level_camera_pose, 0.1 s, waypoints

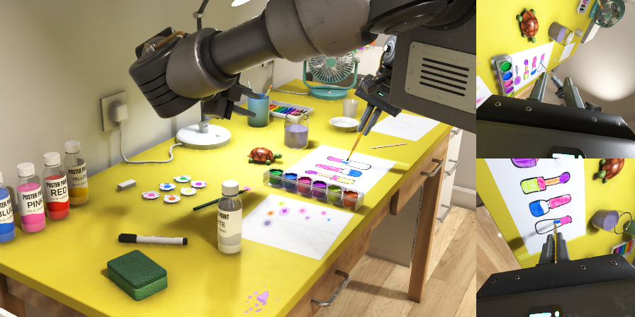R 311 491 1330, -30 94 18, -80 -35 48, 6. L 35 413 1270, 70 47 54, 21 -86 47, 33. Camera 591, 0 40 92, 100 -1 0
R578623583470594518420465548006 L509603567570547554521414547033

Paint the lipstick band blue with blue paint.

R574624584470594518420465548000 L509603568570547554521414546033
